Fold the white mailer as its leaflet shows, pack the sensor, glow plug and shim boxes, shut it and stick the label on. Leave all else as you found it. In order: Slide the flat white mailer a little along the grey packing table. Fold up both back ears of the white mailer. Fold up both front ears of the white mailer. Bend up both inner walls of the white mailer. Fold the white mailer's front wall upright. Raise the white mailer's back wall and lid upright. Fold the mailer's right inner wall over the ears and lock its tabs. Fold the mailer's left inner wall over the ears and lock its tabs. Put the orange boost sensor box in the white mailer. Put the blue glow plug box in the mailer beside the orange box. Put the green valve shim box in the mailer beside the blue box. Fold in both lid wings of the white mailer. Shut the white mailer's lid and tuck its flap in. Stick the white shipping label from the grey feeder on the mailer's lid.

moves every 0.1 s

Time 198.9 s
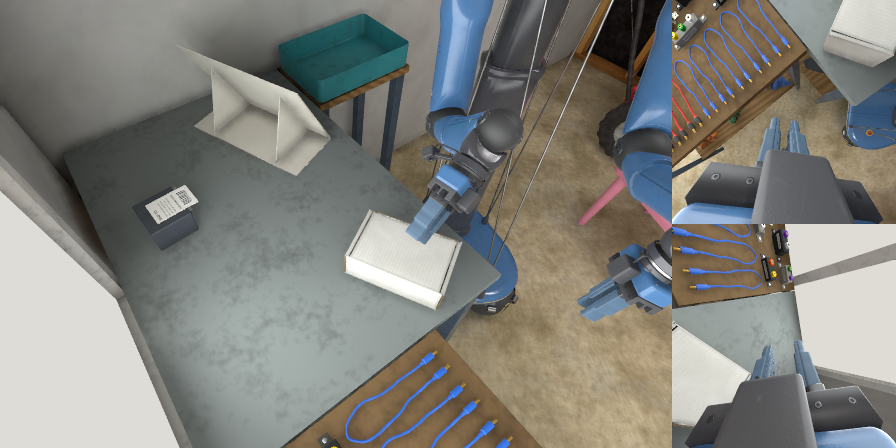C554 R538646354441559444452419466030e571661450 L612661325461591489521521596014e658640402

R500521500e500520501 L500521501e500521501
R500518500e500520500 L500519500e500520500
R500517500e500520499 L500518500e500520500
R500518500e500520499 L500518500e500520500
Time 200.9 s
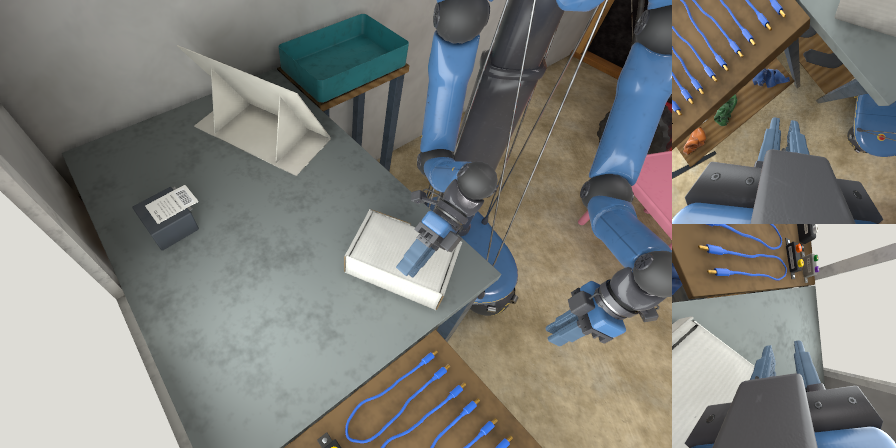C554 R538678354441559444452419466030e571693449 L612693325461591489521521596014e658672401

R485502509499500502500
R473503517498500502500
R462504522497500503500
R455505526497501505500
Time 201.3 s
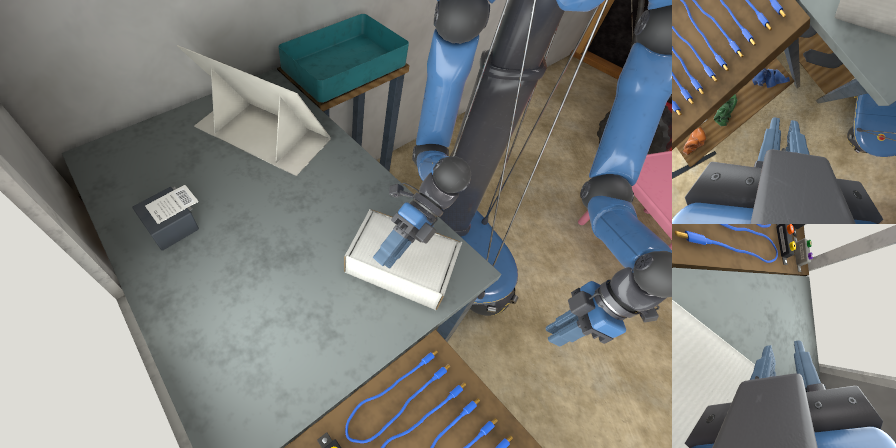C554 R524680362439554443455416468030e569695457 L612693325461591489521521596014e658672401

R453505528497501505500
R453504528497500505500
R453505527497500505500
R453505527497501505500
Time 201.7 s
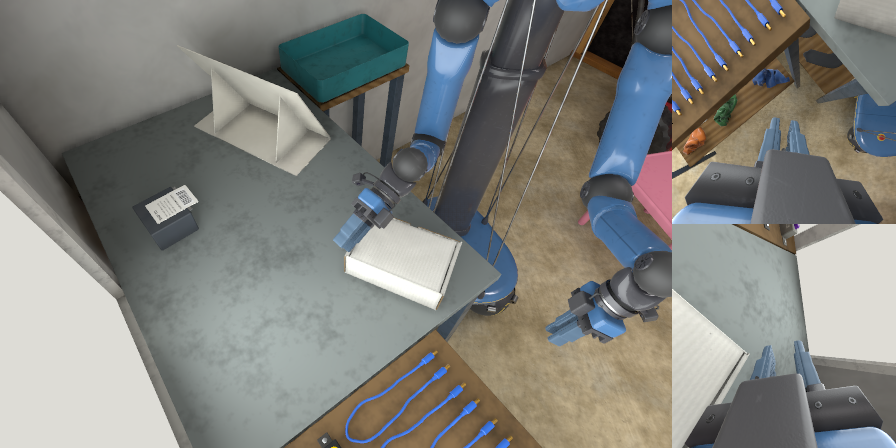C554 R505682372436548441461412472030e569696470 L612693325461591489521521596014e658672401

R453505528497501505500
R453505528497501505500
R453505528497501505500
R453505527497501505500
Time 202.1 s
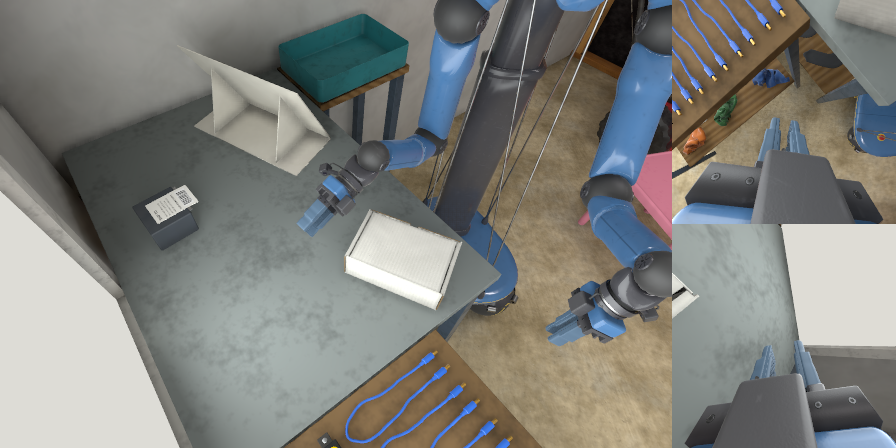C554 R481684386431539439468408477030e571696474 L612693325461591489521521596014e658672401

R453505527497501505500
R453505527497500505500
R453505528497500505500
R453506528497501505500
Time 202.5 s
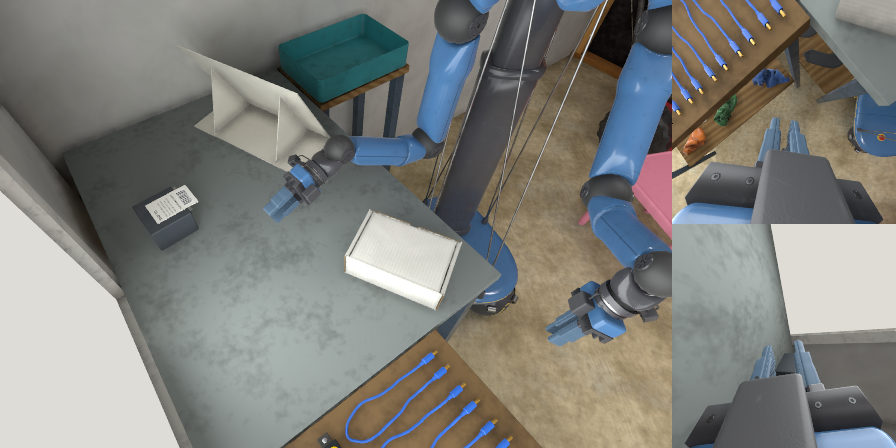C554 R460687398429531437475405482030e569696472 L612693325461591489521521596014e658672401

R453505527498501505500
R454505527498501505500
R454505528497501505500
R453505528497501504500
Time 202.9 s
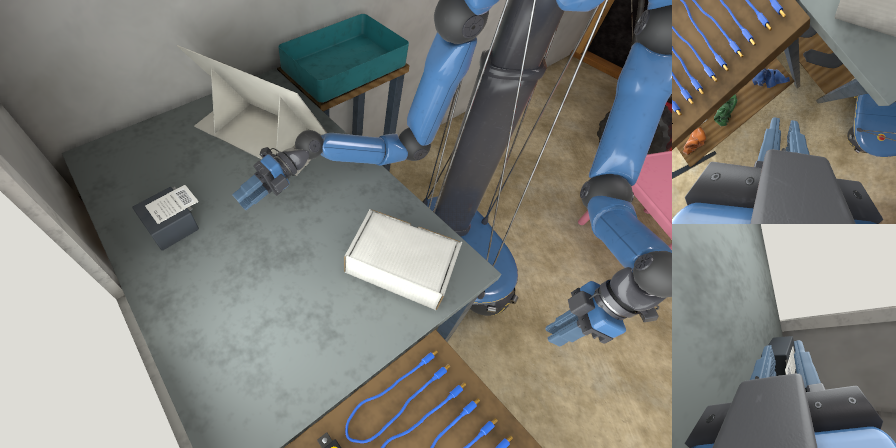C554 R442689409426524437481403486030e559695469 L612693325461591489521521596014e658672401

R454505527497501504500
R456504526497500505500
R460504524498500504500
R470503518499501503500
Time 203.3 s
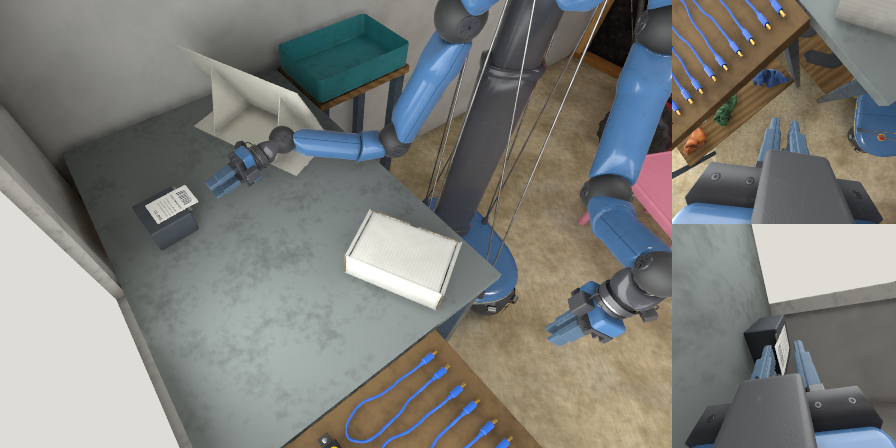C554 R422691421425516436487401490030e544692469 L612693325461591489521521596014e658672401

R481502512499501502500
R492500505
hold
hold
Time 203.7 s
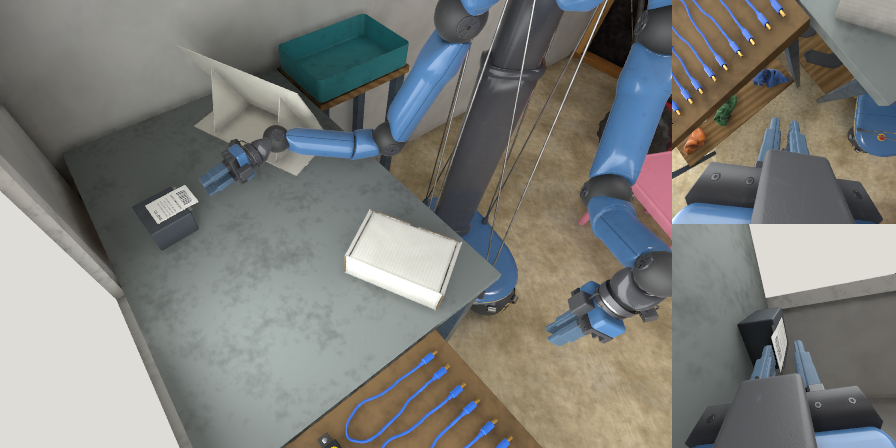C554 R417691424424514437489401491030e540691470 L612693325461591489521521596014e658672401

R500500500
R498502500
R490509501
R481515500
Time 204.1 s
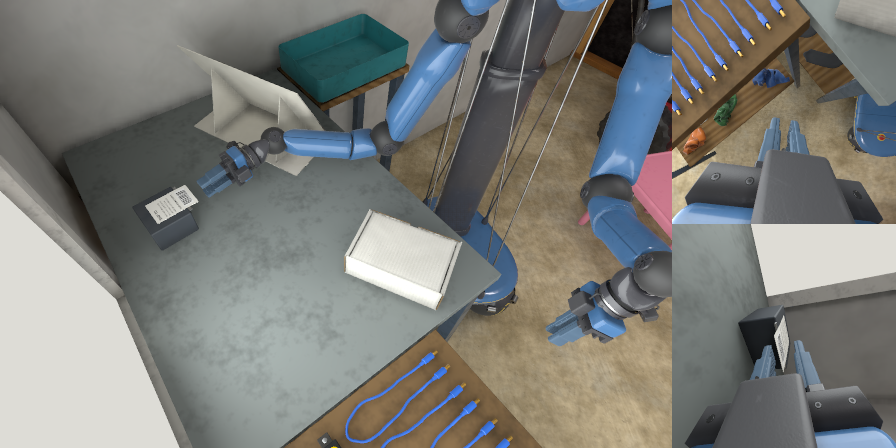C554 R414694424424514437489401491030e539690469 L612693325461591489521521596014e658672401

R476513499
R477507498500500500491
R482502498
R488500497
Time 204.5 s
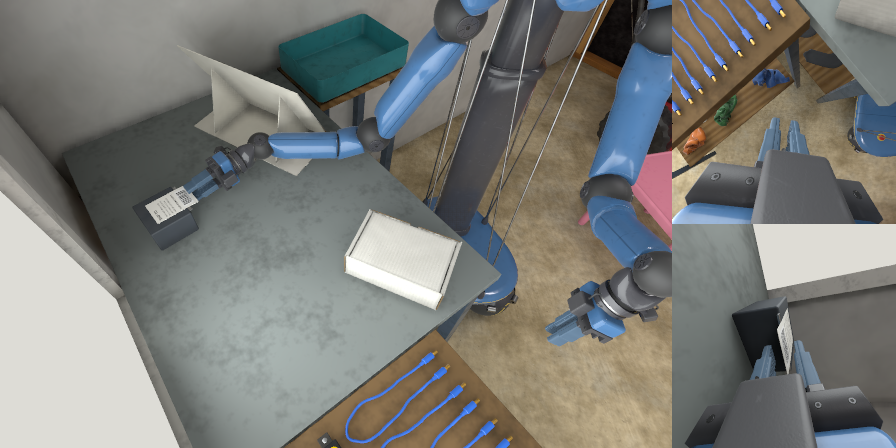C554 R404697423424514436489401491030e529686469 L612693325461591489521521596014e658672401

R494499498
hold
hold
R500500500500500500479
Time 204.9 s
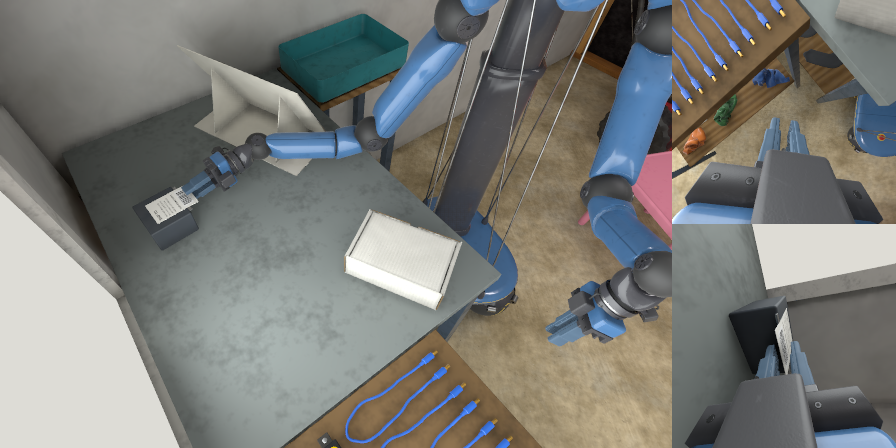C554 R403697422424514437489401491014e527685468 L612693325461591489521521596014e658672401

hold
hold
hold
hold
hold
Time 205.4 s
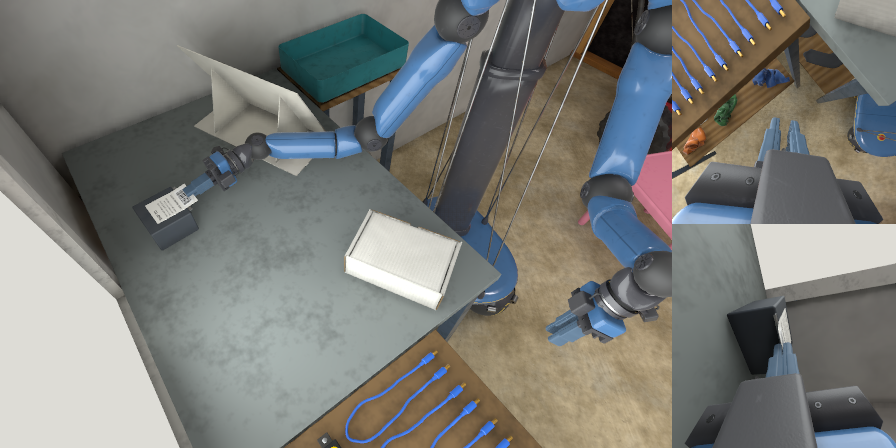C554 R403696422424513437490401491000e527685468 L612693325461591489521521596014e658672401

R501498501
R501493501
R503484501
R506475501
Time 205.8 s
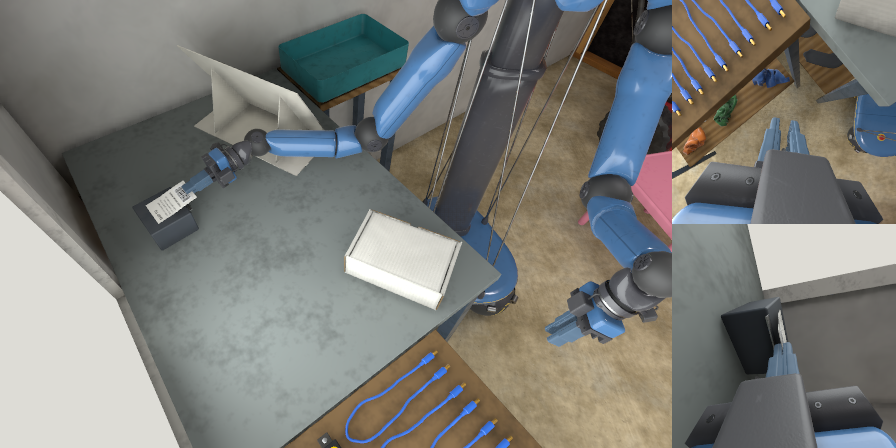C554 R404692422424514437489401491000e528685468 L612693325461591489521521596014e658672401

R509471500
R513470498
R522474492501500499500
R533478485502500497500
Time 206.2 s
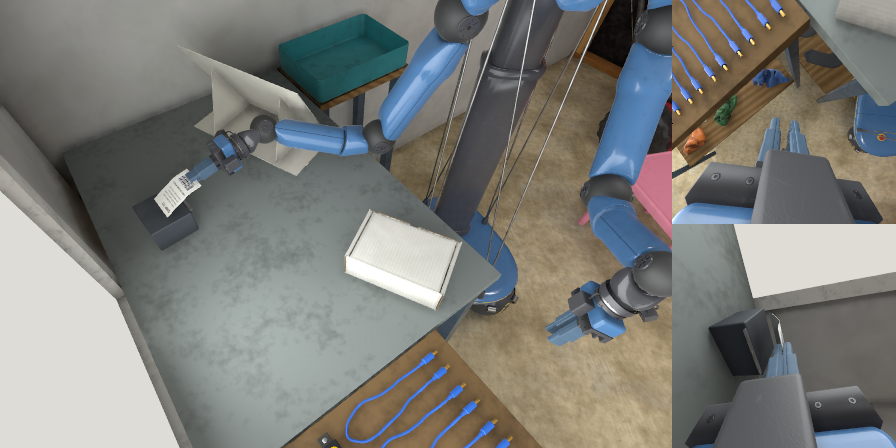C554 R410681421424515437488401490000e533687468 L612693325461591489521521596014e658672401

R545484478506501492500
R553488474511501487500
R556491474515502483500
R557494475518504481500
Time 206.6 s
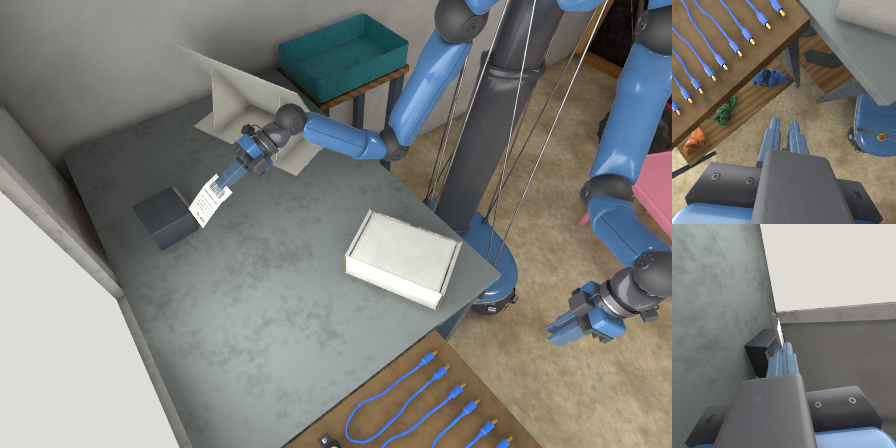C554 R436675409428543445467410473000e542691464 L612693325461591489521521596014e658672401

R557497477518505481500
R558499478516506483500 L499500501
R560500480512506488500 L493498505501501500500
R561501482507505493500 L485496510
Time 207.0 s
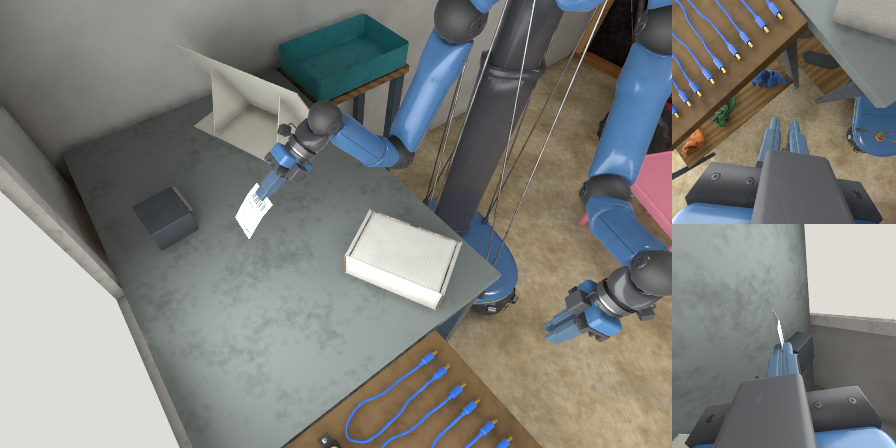C554 R462674401435567463446426460000e545691456 L610693327461591490522520596014e657672401

R562502484502503498500 L472493518502502501500
R562503485497500504500 L461491525503504501500
R561504487492497509500 L454489529504504501500
R561504488489494511500 L453489530504504501500
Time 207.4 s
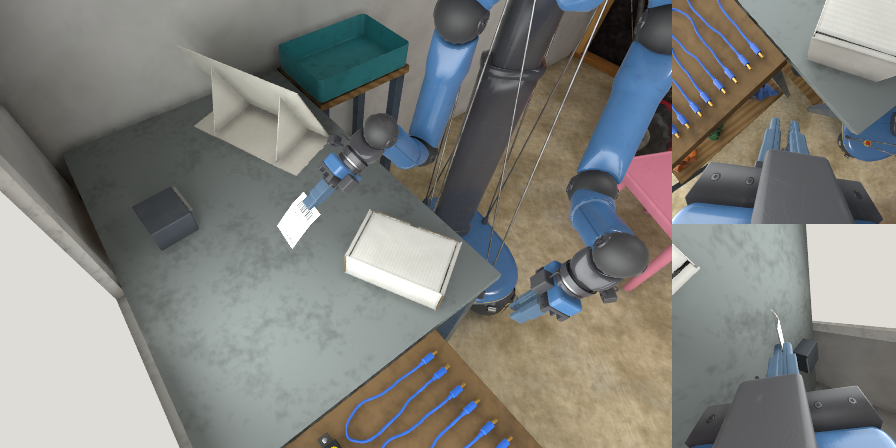C554 R489675395430558459453419466000e563695463 L592689338459591496526516595014e650671403

R562504490486490513500 L453489530504504501500
R563504491484486515500 L452489530504504501500
R565504492484482514500 L452489531504504501500
R566504493485479513500 L453490531505504501500
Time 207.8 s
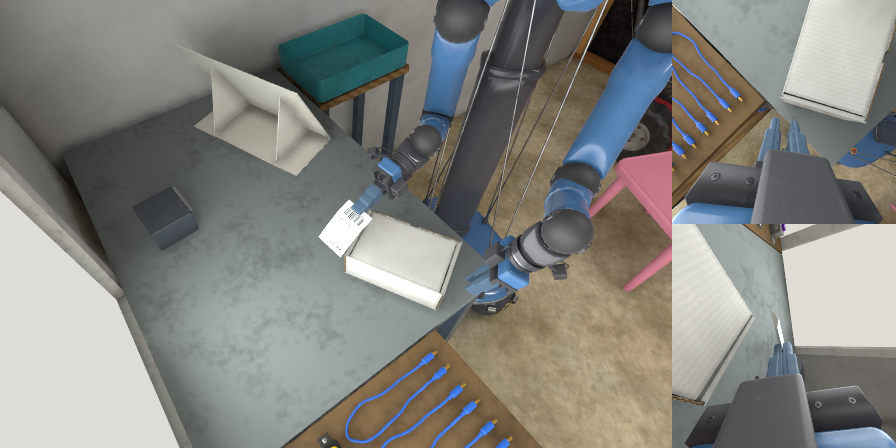C554 R514676392431534437475406477000e579692496 L573685349458591503531511594014e639667406

R564505494487476511500 L452490530505504501500
R560506494490475508500 L452489529504504501500
R546506496494480504500 L453489529504504501500
R530505498497486502500 L453490529504504501500
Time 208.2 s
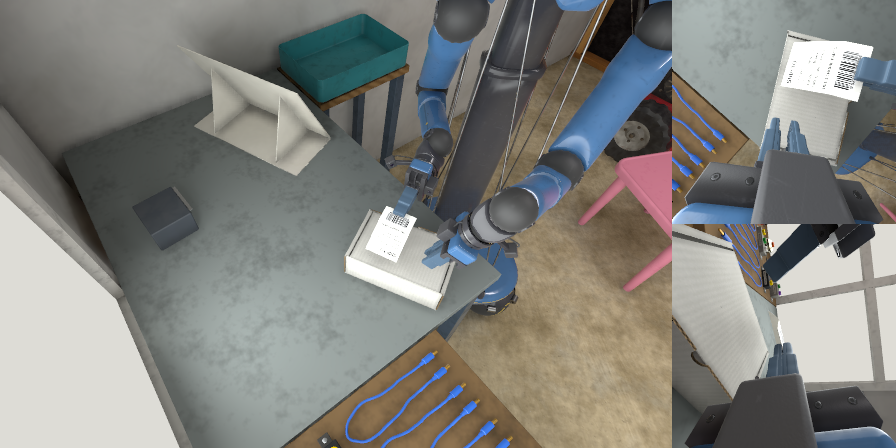C554 R538677390452515414492401487000e577683519 L552680363458590512537505593014e627660408

R515504498 L455490528504504501500
R505502499 L459490526503504501500
L469492519502503501500
R501501500500499500500 L480495513502501501500
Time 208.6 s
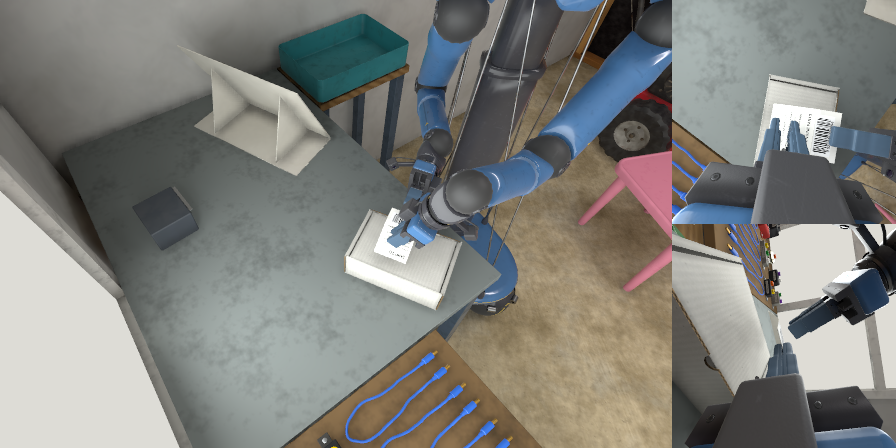C554 R542678390457514411494401488000e576682521 L533676374458589519543500590014e617651410

L491497506
hold
hold
hold
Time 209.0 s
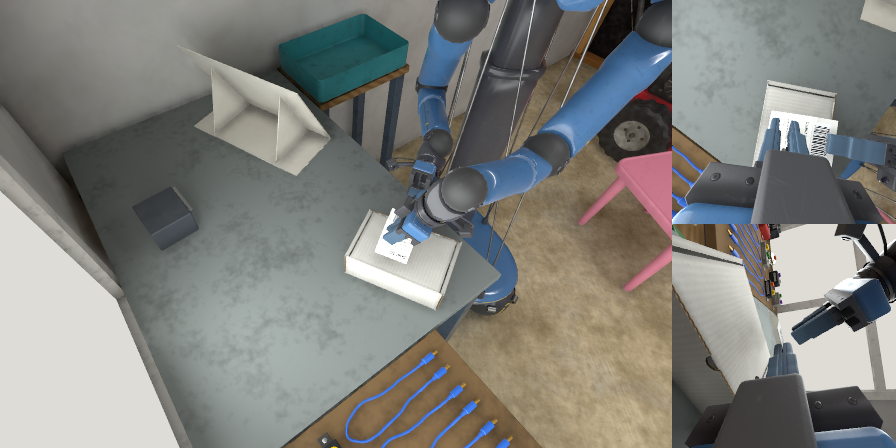C554 R542679390458514411494401488000e576682521 L532676375458588520542500591014e616650411

hold
hold
R499507501 L500506501
R499515502500501500500 L500512501
R500516503 L500516500
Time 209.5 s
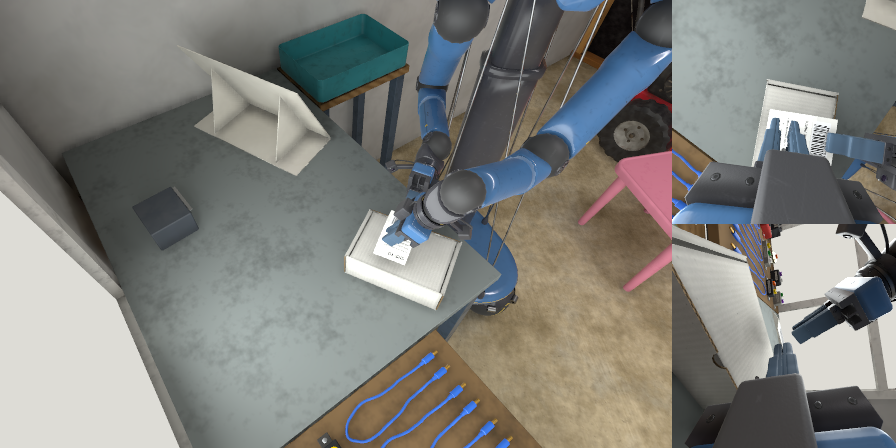C554 R542681390457514411494401488000e577681522 L532678376458588520542500591014e616651411

R501514502 L500516500
R501514503 L501517500
R502515505 L501518500
R502515505 L500519500
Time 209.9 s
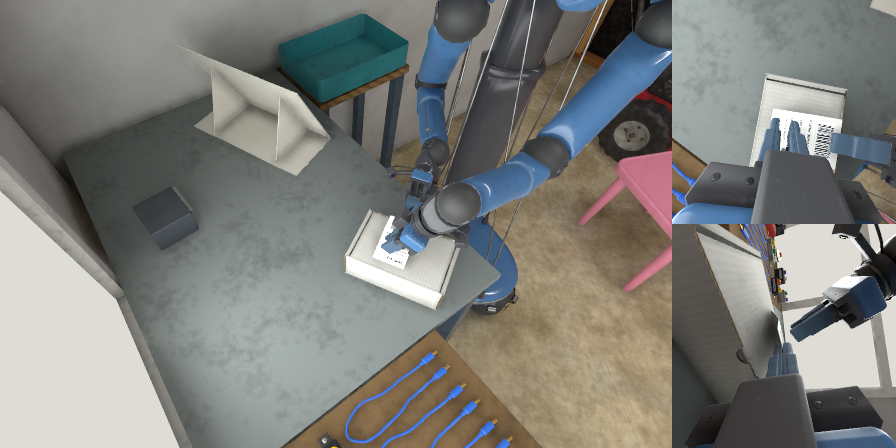C554 R542689392457514411494401488000e576680524 L532686375458588520543500591014e617654412

R502512503 L500518500
R501507501 L500516500
L500514500
L500511500
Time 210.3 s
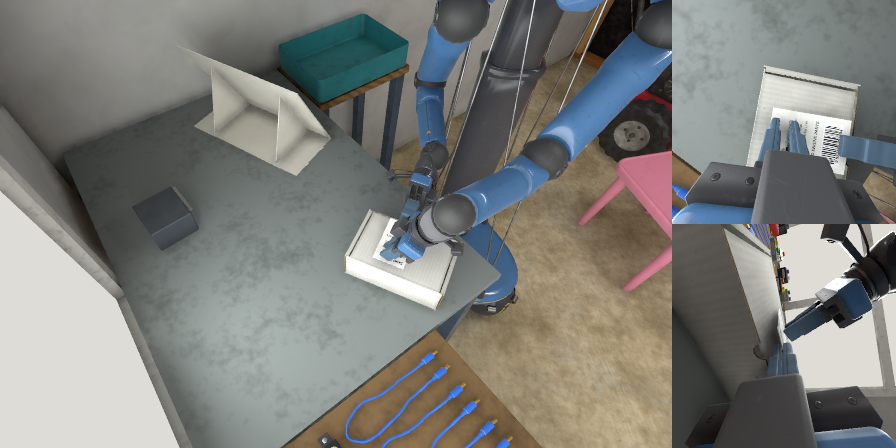C554 R542692393457514411494401488000e576680524 L532693375458588520542500591014e618655413

R501499500500500500512 L501508501
L501507501
R500499500500500500500
hold
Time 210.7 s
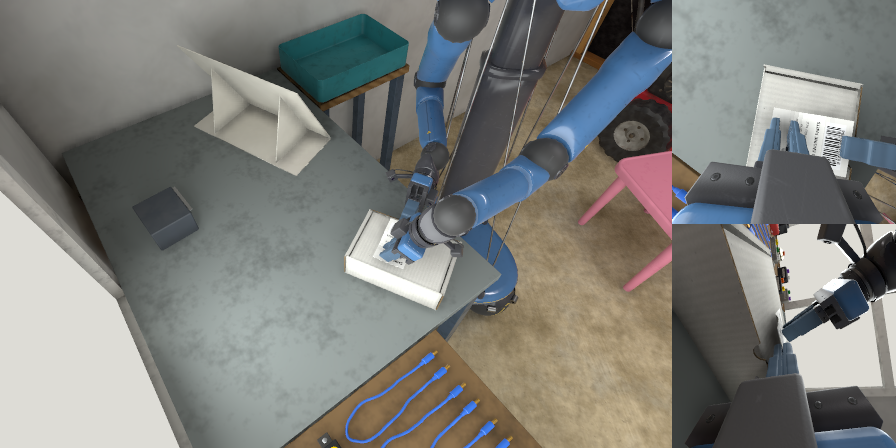C554 R542692392456514411494401488000e575680524 L532694375457588519543501590014e618656413

hold
R500500500
R500500501
R503499506
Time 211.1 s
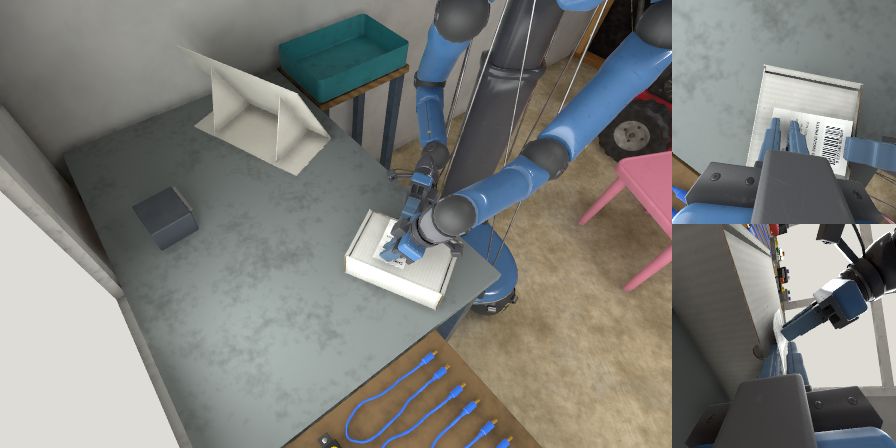C554 R543692393456514411494401488012e575680524 L532694375457588519543501590014e619656413

R506498511500500500504
R508498518
R510497521
R506498514
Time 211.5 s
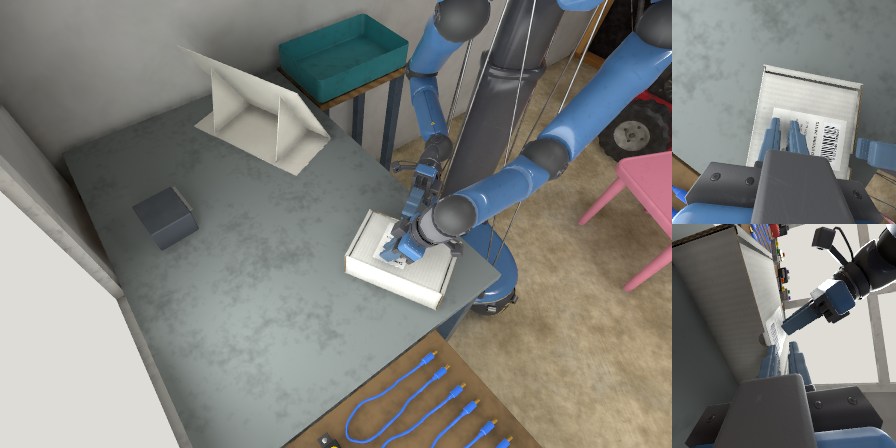C554 R546691399456514411494401487016e567674532 L532694375457588519543501590014e619656413

R501499504
hold
hold
hold
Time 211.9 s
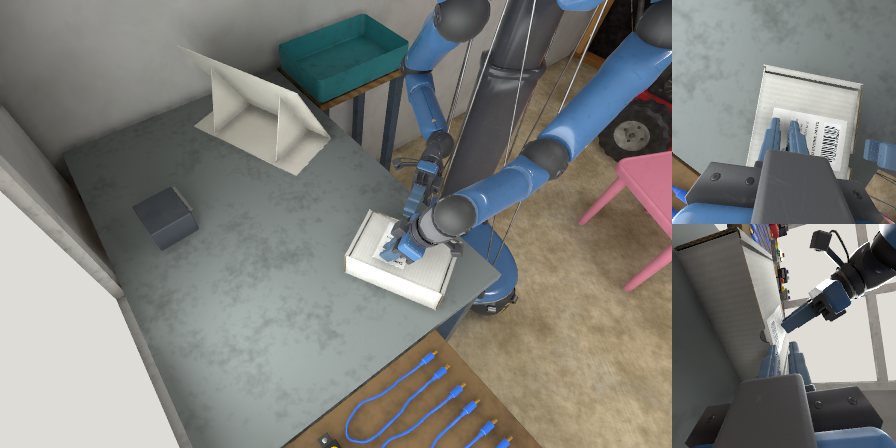C554 R547690402456514411494401488016e565673533 L532694375457588519543501591014e619656413

hold
hold
R499501498
hold
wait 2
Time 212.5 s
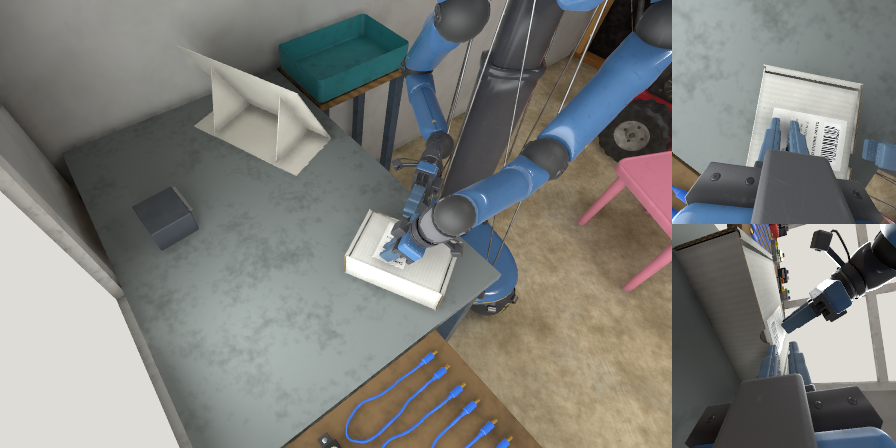C554 R547691401456514411494401488016e565673532 L532694375457588519543501591014e619656413

R494499504500504500508 L501499502
R486497510500509500528 L503492505
R477495518500515500500 L507491515
R469493526500521500540 L511496524
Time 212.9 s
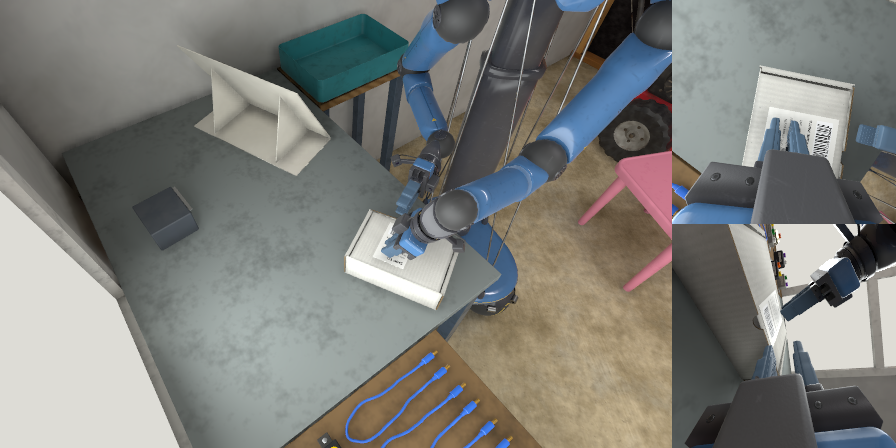C554 R542690404448514416493401488027e562673533 L532692377457588520542500591014e620659415

R465492531500524500532 L509506519
R464491532500526500538 L504511508
R464492531500526500500 L501511502
R467494529500524500517
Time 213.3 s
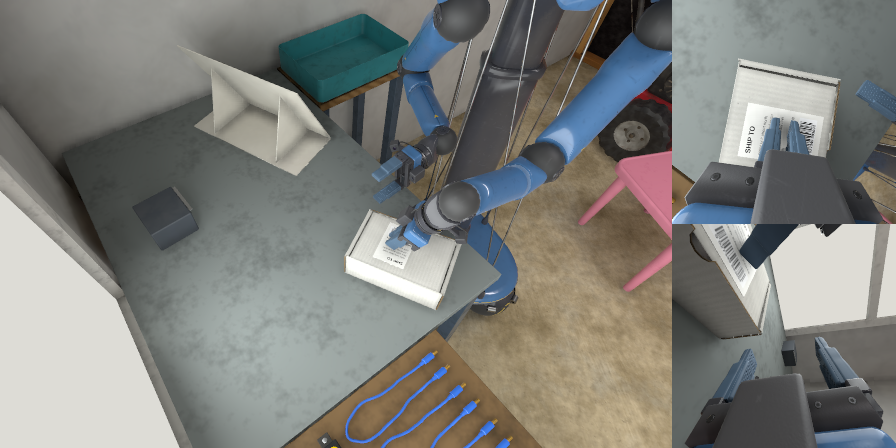C554 R525686420419514443489401492087e564674532 L536694384457588520542500591013e622664418

R475496522500518500500 L501498501
R483497514500512500500 L502491504
R491498507 L506490516
L512497526
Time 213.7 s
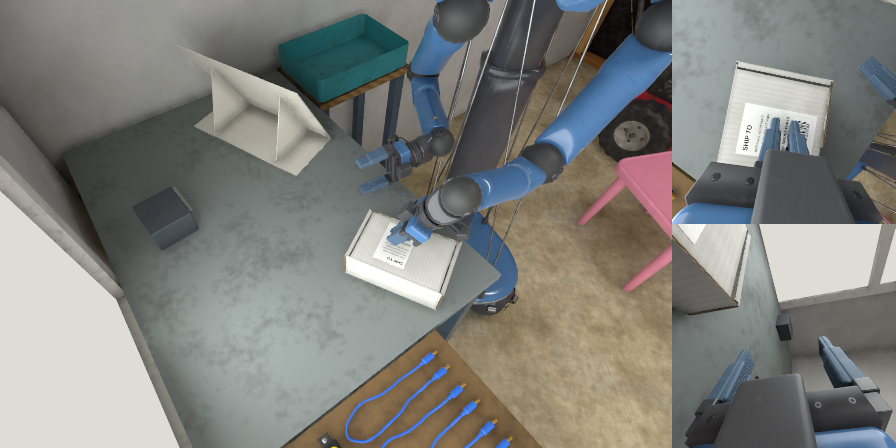C554 R517684426410514460487401494094e570676530 L537692387458588520542500591014e623666420

L510506520
L505511508
L501511502
L499507500
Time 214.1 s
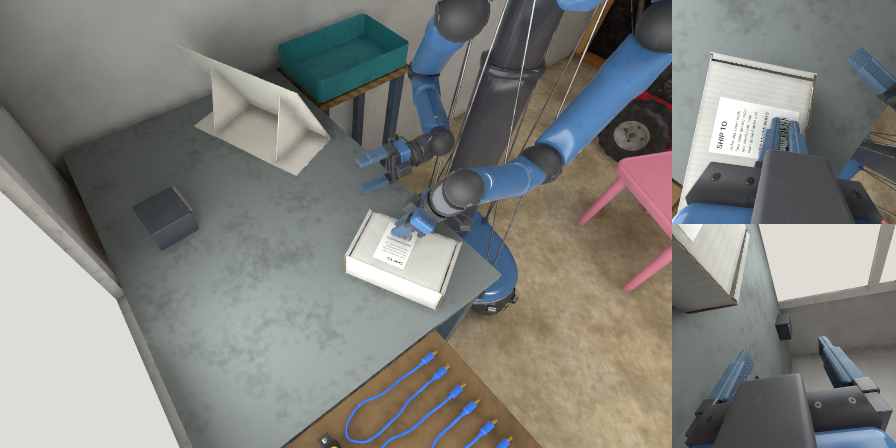C554 R518684427410514460487401494094e570676530 L540695392458588520542500591014e626671424

L499506500
hold
hold
L499500499501500500503
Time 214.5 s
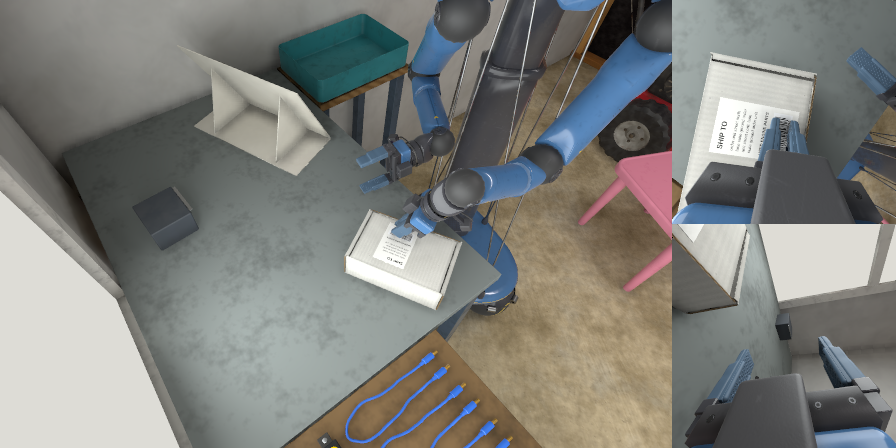C554 R518684427410514460488401494094e570676530 L540695392457588519542501591013e626671424

L501493499500500500511
L506483496497500500500
L514476493494500500527
L525476487489500501500
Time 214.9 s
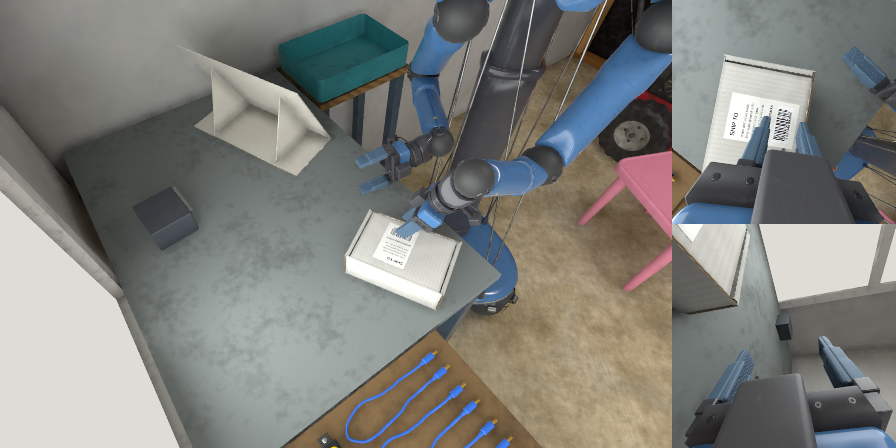C554 R517684426410514460487401494094e570676530 L544687390457589514542507590041e626671423

L535479482484501502519
L541481479481500502500
L543483477480500502520
L544483476480500502500
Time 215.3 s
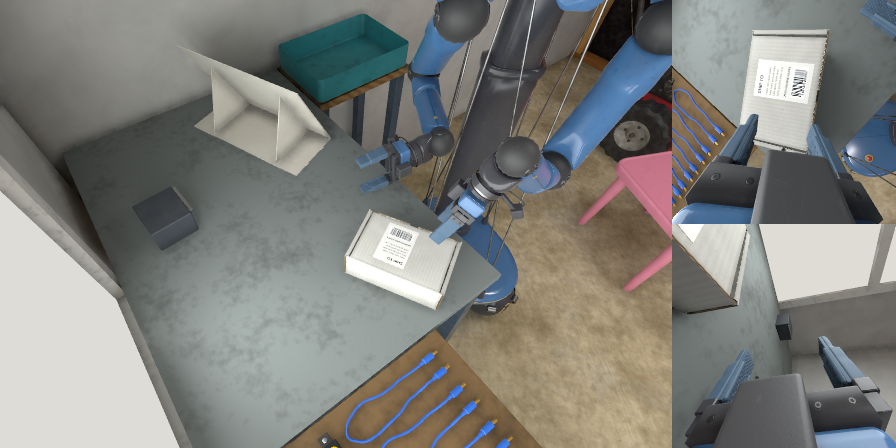C554 R517684426410514460487401494094e571676530 L562679380454588488542534584075e635678426

L544483477480500502518
L542483478481500502500
L538484480482500502506
L528489485487500501500
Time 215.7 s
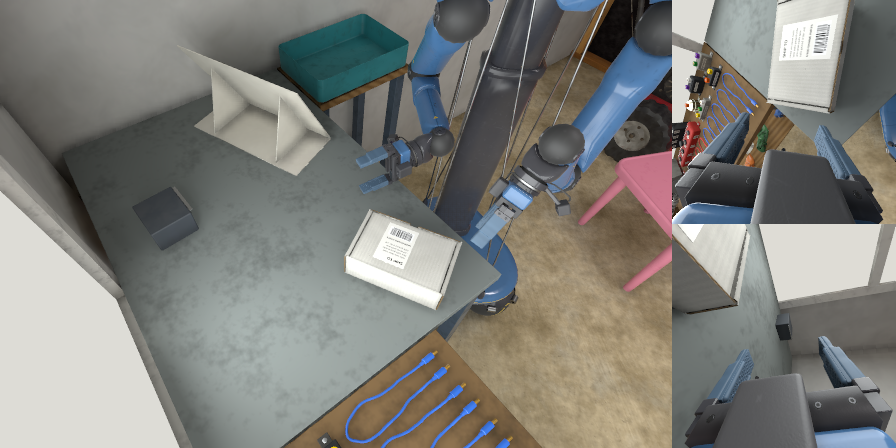C554 R518684426410514460487401494094e570676530 L578672372451580466541555573094e646684429

L517493491492500500500
L507496495496500500500
hold
L500500500
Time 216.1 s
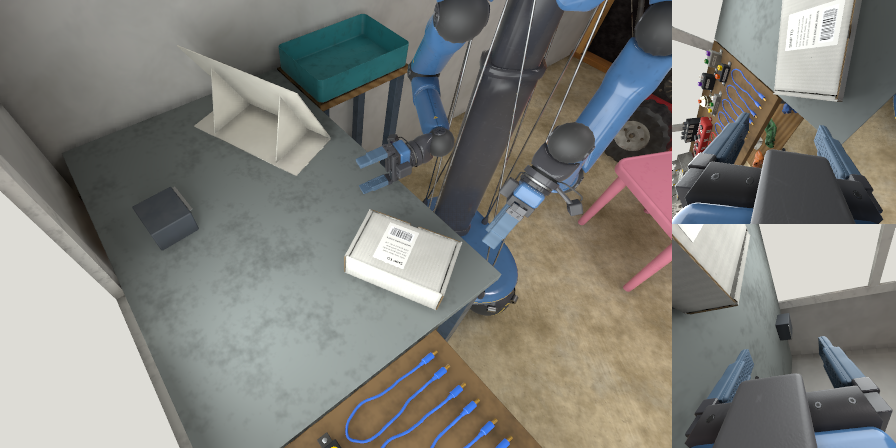C554 R517684426410514460487401494094e570676530 L583670370451578461541561568094e648686430

hold
hold
hold
hold
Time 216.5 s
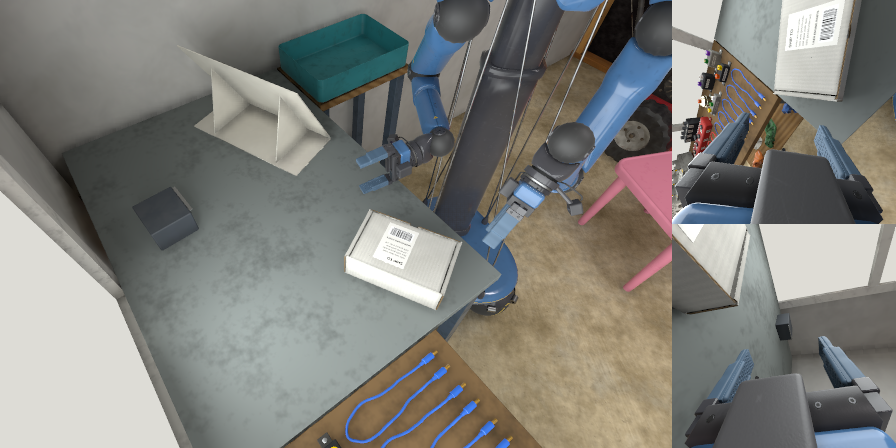C554 R518684426410514460487401494094e570676530 L583670370451578461541560569094e648686430

hold
hold
hold
hold
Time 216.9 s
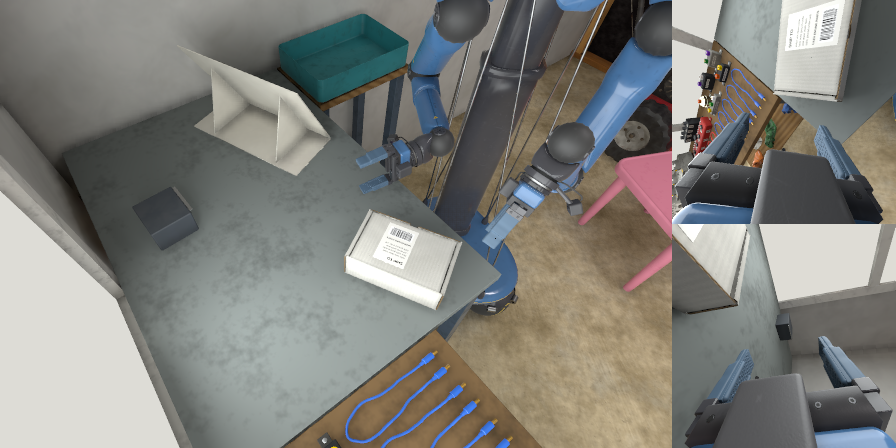C554 R517684426410514460487401494094e570676530 L583670370451578461541560569094e648686430

done
